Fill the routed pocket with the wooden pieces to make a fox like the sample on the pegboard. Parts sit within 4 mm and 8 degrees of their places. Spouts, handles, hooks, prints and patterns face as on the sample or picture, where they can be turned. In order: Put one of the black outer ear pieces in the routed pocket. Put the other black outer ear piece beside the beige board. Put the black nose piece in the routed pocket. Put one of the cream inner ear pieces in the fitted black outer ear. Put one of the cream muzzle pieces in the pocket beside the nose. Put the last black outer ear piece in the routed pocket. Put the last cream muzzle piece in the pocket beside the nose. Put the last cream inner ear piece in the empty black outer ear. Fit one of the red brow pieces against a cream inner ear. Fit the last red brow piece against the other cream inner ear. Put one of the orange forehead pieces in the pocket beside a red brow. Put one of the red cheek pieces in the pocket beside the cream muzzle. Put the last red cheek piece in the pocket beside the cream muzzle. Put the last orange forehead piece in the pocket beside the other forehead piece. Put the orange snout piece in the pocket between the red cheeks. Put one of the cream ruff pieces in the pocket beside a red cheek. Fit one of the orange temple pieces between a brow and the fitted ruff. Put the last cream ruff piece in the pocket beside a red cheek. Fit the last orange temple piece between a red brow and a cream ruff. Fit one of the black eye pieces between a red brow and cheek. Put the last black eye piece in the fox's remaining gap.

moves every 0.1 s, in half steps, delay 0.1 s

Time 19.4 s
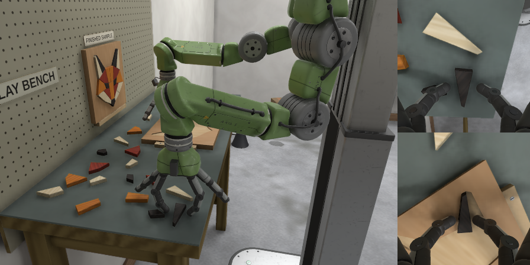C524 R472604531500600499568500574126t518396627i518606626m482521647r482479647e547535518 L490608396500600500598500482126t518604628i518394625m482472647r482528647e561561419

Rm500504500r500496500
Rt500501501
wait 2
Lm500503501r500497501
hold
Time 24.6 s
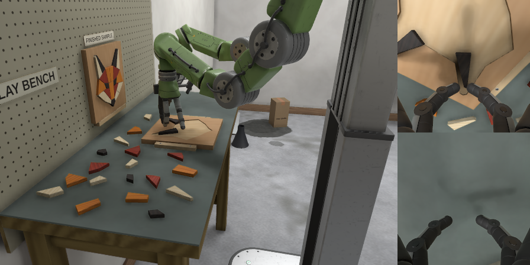C524 R486596587500600500431500428126t518397628i518606626m482526647r482474647e545540538 L474597501500600501534500406126t518604628i518394625m482487647r482513647e526552446

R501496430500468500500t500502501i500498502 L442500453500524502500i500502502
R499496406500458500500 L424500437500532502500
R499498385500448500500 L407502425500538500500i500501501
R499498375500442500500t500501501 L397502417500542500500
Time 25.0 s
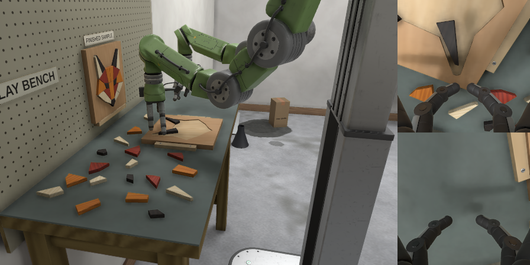C524 R486596572500600500451500413126t518399630i518604628m482526647r482474647e549542531 L461597491500600500516500401126t518603629i518396627m482487647r482513647e521551444

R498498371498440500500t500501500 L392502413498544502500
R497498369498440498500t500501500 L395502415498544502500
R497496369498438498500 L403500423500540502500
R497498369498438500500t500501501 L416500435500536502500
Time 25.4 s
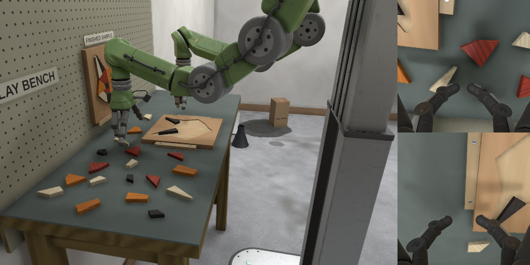C524 R485595546500600501491501400126t518400630i518603628m482526647r482474647e556544520 L439598474501600500485500401126t518603629i518396628m482487647r482513647e509546440

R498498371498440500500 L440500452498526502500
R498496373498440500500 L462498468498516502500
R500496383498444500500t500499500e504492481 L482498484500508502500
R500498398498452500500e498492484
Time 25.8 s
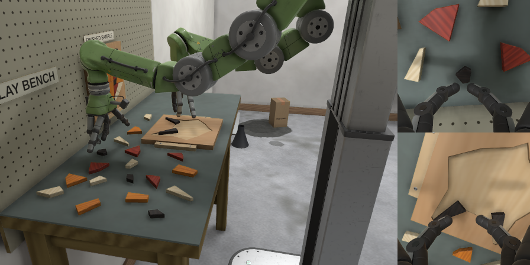C524 R484595520500600501534501406126t518401631i518603628m482526647r482474647e561544514 L427598465500600500469500405126t518603629i518396628m482487647r482513647e500541437

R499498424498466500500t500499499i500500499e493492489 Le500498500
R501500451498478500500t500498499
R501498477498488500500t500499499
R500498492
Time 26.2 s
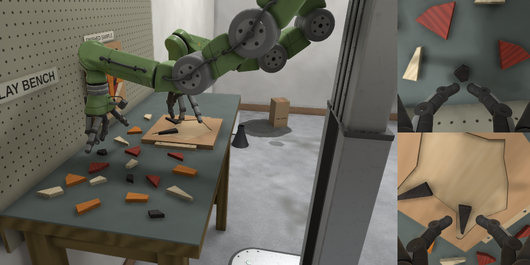C524 R484595506500600500554501416126t518398630i518603628m482526647r482474647e561542512 L427598465500600500468500405126t518603629i518396628m482487647r482513647e499540437

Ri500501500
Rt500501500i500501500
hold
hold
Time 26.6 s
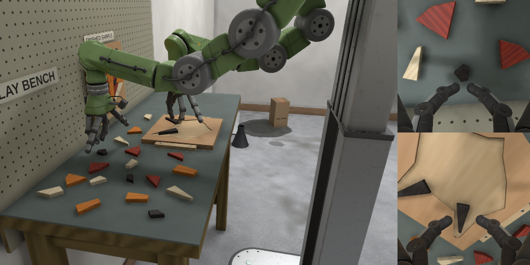C524 R484594506500600500555500416126t518399630i518604627m482526647r482474647e561542511 L427598465500600500468500405126t518603629i518396628m482487647r482513647e499540437

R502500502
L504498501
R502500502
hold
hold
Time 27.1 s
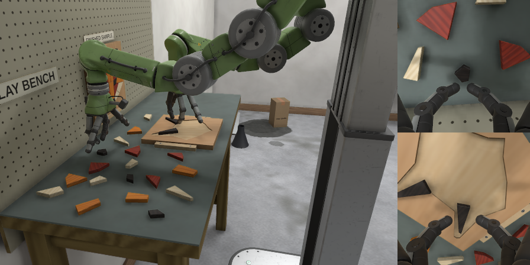C524 R484595506500600500555500416126t518400630i518604628m482526647r482474647e561542511 L427598465500600500468500405126t518603629i518396628m482487647r482513647e500540437

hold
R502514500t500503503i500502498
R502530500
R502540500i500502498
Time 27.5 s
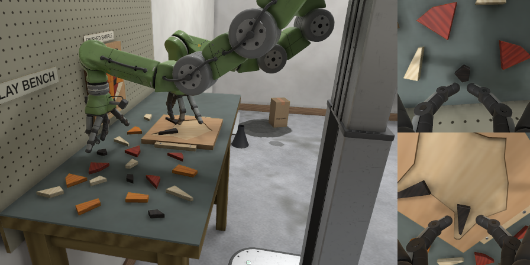C524 R484597506500600500555500416126t518401631i518604628m482526647r482474647e561543511 L427598465500600500468500405126t518603629i518396628m482487647r482513647e500540437

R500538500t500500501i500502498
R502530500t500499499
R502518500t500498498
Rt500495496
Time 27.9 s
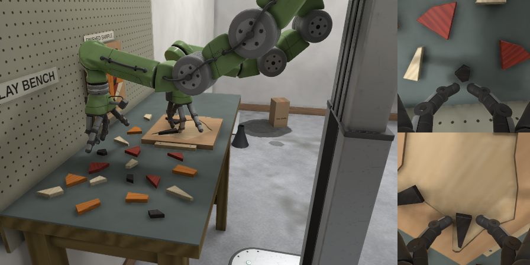C524 R484604506500600500555500416126t518402633i518606626m482526647r482474647e561546511 L427598465500600500468500405126t518603629i518396628m482487647r482513647e500540437

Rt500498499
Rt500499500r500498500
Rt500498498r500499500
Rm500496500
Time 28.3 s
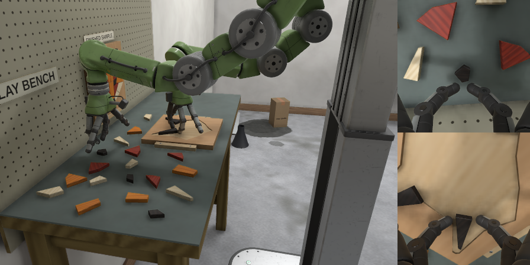C524 R484604506500600500555500416126t518399631i518606626m482526647r482475647e561546512 L427598465500600500468500405126t518603629i518396628m482487647r482513647e500540437

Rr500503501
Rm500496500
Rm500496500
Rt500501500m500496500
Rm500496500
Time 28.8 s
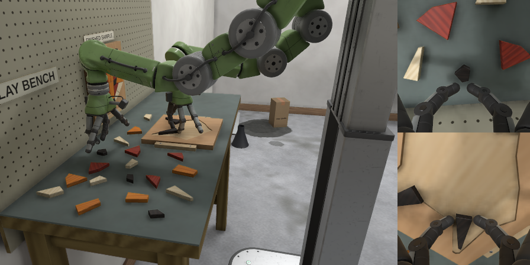C524 R484604506500600500555500416126t518396628i518606626m482522647r482477647e561546512 L427598465500600500468500405126t518603629i518396628m482487647r482513647e500540437

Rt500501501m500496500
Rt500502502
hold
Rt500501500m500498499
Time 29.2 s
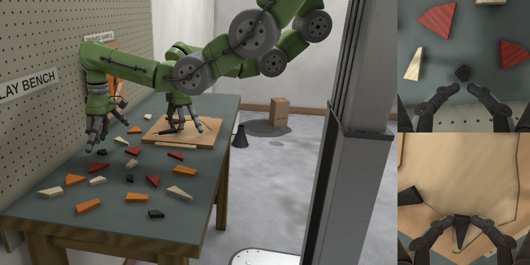C524 R484604506500600500555500416126t518397629i518606626m482518647r482477648e561546512 L427598465500600500468500405126t518603629i518396628m482487647r482513647e500540437

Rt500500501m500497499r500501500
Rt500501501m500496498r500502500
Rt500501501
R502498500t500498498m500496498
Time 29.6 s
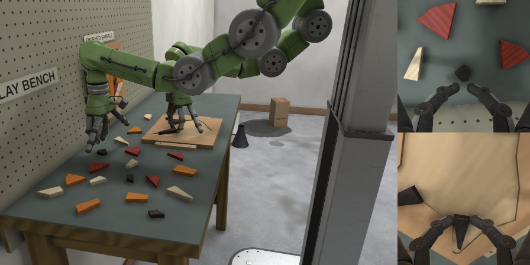C524 R484604506500600500555500416126t518398630i518606626m482516647r482477648e561546512 L427598465500600500468500405126t518603629i518396628m482487647r482513647e500540437

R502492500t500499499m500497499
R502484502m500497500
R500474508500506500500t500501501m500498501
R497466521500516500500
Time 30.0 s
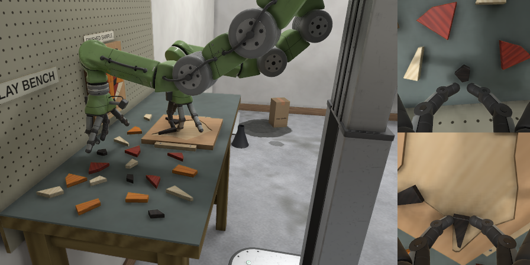C524 R484603506500600500555500416126t518398629i518606626m482515646r482476648e561545512 L427598465500600500468500405126t518603629i518396628m482487647r482513647e500540437

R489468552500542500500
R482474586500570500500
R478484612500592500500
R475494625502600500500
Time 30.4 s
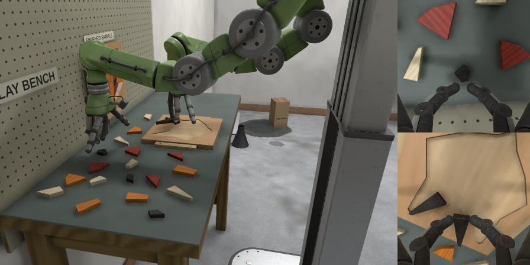C524 R482597516499600500529500404126t518399630i518606626m482516647r482476648e559544513 L428598465500600500468500405126t518603629i518396628m482487647r482513647e500540437

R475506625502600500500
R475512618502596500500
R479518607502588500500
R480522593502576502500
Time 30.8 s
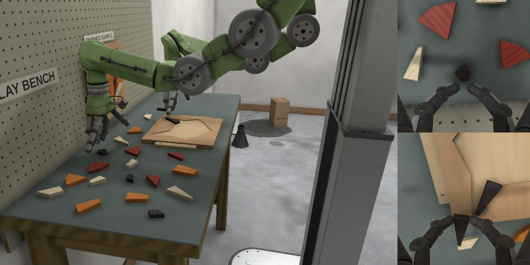C524 R476598541500600500460500408126t518399630i518606626m482516647r482476648e550545520 L427598465500600500468500405126t518603629i518396628m482487647r482513647e500540437

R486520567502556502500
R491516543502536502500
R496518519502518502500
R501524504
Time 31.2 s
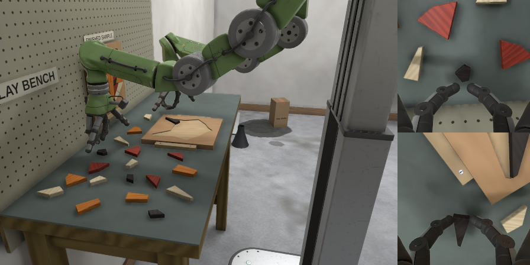C524 R473602556500600500426500433126t518399630i518606626m482516647r482476648e544546526 L427598465500600500468500405126t518603629i518396628m482487647r482513647e500540437

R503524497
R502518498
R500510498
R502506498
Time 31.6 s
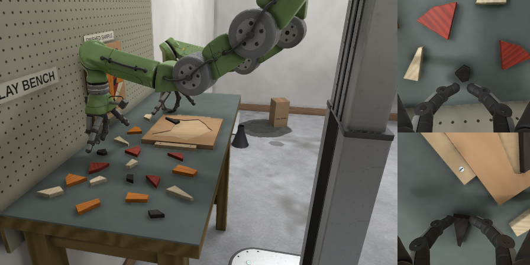C524 R473607557500600501424500435126t518399630i518606626m482516647r482476648e544547526 L427598465500600500468500405126t518603629i518396628m482487647r482513647e500540437

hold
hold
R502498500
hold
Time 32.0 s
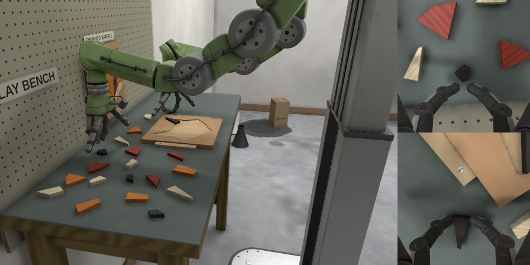C524 R473608557500600501424500435126t518399630i518606626m482516647r482476648e544547526 L427598465500600500468500405126t518603629i518396628m482487647r482513647e500540437

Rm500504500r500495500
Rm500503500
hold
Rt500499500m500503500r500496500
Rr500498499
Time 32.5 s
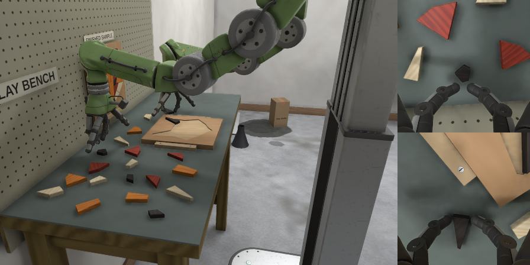C524 R473608557500600501424500435126t518399630i518606626m482518647r482472648e544547526 L427598465500600500468500405126t518603629i518396628m482487647r482513647e500540437

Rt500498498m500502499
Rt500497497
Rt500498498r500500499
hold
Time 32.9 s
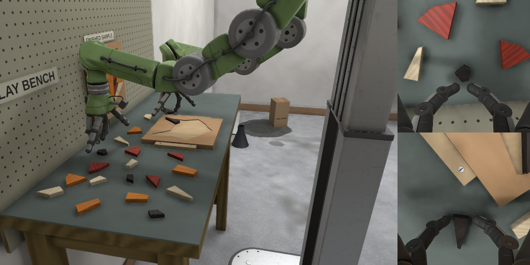C524 R473608557500600501424500435126t518397628i518606626m482520647r482471647e544547526 L427598465500600500468500405126t518603629i518396628m482487647r482513647e500540437

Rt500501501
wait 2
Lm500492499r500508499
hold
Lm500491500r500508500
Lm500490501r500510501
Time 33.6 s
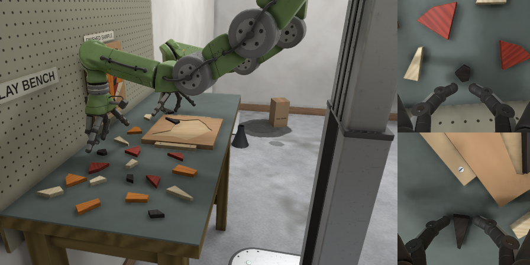C524 R473608557500600501424500435126t518397628i518606626m482521646r482471647e544547526 L427598465500600500468500405126t518603629i518396628m482482646r482517646e500540437

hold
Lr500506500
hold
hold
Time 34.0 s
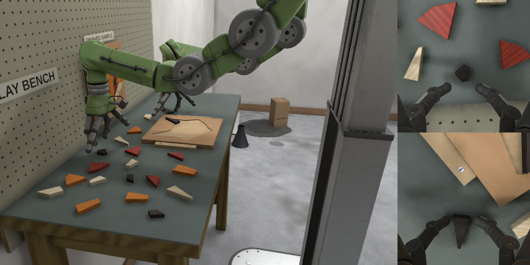C524 R473608557500600501424500435126t518397628i518606626m482521646r482471647e544547526 L427598465500600500468500405126t518603629i518396628m482473647r482526647e500540437

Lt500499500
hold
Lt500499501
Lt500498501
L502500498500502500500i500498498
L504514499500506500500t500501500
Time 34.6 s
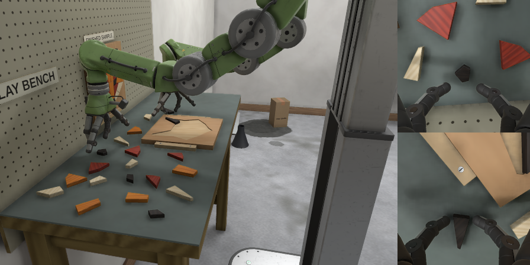C524 R473608557500600501424500435126t518397628i518606626m482521646r482471647e544547526 L427598465500600500468500405126t518601630i518396628m482473647r482528647e500540437

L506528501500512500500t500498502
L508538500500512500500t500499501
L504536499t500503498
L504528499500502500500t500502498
